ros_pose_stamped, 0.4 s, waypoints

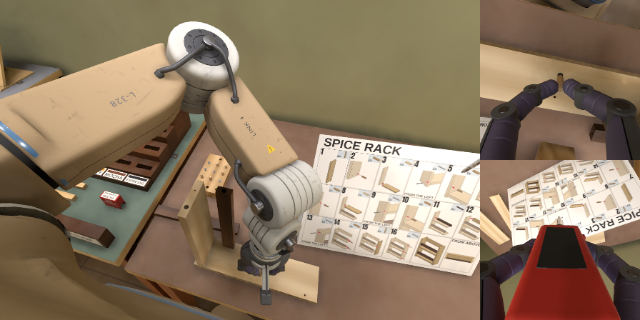R 449 -148 444, 25 1 -97, 10 99 3, 34, tips 0 -26 145, 0 25 146. L 250 85 63, 0 0 -100, -49 87 0, 3, tips 0 11 146, 0 -9 146. Base. Camera 88 40 618, 57 35 -74, 52 -86 0
right_pose: {position: {x: 0.4487, y: -0.1480, z: 0.4436}, orientation: {x: 0.052, y: 0.991, z: 0.010, w: 0.125}}
right_gripper: {position: 0.0344}
right_thumb: {thumb_x: 0.0000, thumb_y: -0.0262, thumb_z: 0.1445}
right_index: {index_x: 0.0000, index_y: 0.0248, index_z: 0.1456}
left_pose: {position: {x: 0.2503, y: 0.0850, z: 0.0628}, orientation: {x: -0.256, y: 0.967, z: 0.001, w: 0.001}}
left_gripper: {position: 0.0029}
left_thumb: {thumb_x: 0.0000, thumb_y: 0.0107, thumb_z: 0.1455}
left_index: {index_x: 0.0000, index_y: -0.0088, index_z: 0.1465}
base: {forward: 0.0000, left: 0.0000, turn_left: 0.000}

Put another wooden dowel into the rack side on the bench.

right_pose: {position: {x: 0.4484, y: -0.1480, z: 0.4445}, orientation: {x: 0.052, y: 0.991, z: 0.010, w: 0.125}}
right_gripper: {position: 0.0194}
right_thumb: {thumb_x: 0.0000, thumb_y: 0.0133, thumb_z: 0.1244}
right_index: {index_x: 0.0000, index_y: -0.0271, index_z: 0.1107}
left_pose: {position: {x: 0.2513, y: 0.0869, z: 0.0626}, orientation: {x: -0.256, y: 0.967, z: 0.001, w: 0.001}}
left_gripper: {position: 0.0000}
left_thumb: {thumb_x: 0.0000, thumb_y: 0.0049, thumb_z: 0.1426}
left_index: {index_x: 0.0000, index_y: 0.0012, index_z: 0.1426}
base: {forward: 0.0002, left: 0.0001, turn_left: 0.000}
